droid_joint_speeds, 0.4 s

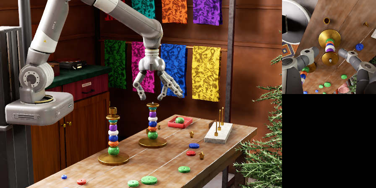R joints -6 15 14 109 -23 67 -7, 523 147 206, 0 0 -100, 98 17 0, 48, tips 0 -38 176, 30 124 157, 0 34 178, -30 122 159. Torso joints 733. Camera 934 -1740 669, -23 95 -23, 97 24 0

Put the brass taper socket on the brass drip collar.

[-0.22, 0.29, 0.03, 0.18, 0.03, -0.54, 0.51, 0.76, 0.000, 0.010, -0.002, 0.000, 0.000, 0.000, 0.000, -0.011, -0.003, 0.000, 0.000, 0.000, 0.000]
